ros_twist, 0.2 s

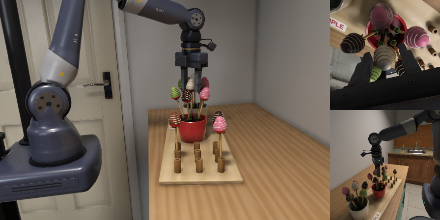R 503 108 205, -2 3 -100, 56 -83 -4, 47. Base. Camera 283 -774 371, 13 96 -26, 99 -15 -5

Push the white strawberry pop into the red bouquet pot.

twist: {linear: {x: 0.001, y: -0.002, z: 0.003}, angular: {x: 0.00, y: 0.00, z: 0.00}}
gripper: {position: 0.049}
cmd_vel: {linear: {x: 0.000, y: 0.000}, angular: {z: 0.00}}
